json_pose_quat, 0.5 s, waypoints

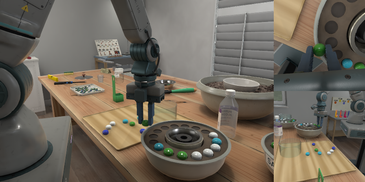R 404 133 130, 0 1 -100, 77 -63 0, 23. Camera 235 -447 398, 23 94 -27, 97 -25 -2
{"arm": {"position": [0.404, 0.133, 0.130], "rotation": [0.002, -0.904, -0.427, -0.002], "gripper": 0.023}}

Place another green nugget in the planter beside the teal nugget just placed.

{"arm": {"position": [0.412, 0.077, 0.102], "rotation": [0.000, -0.831, -0.556, -0.002], "gripper": 0.000}}
